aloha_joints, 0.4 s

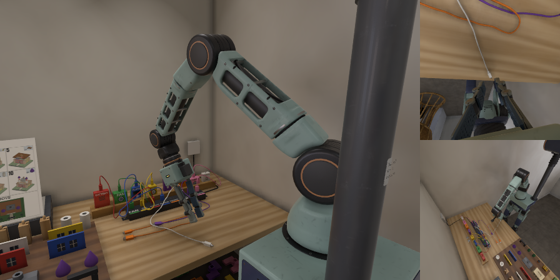R joints -19 44 -11 96 2 68 -13, 425 54 102, -43 -17 -88, 36 -93 1, 28. Torso joints 433. Camera -192 448 518, 78 -58 -22, -59 -80 0
[-0.338, 0.774, -0.195, 1.673, 0.037, 1.181, -0.225, 0.20, 0.433]

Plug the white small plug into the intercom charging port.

[-0.340, 0.827, -0.189, 1.643, 0.027, 1.214, -0.231, 0.20, 0.433]
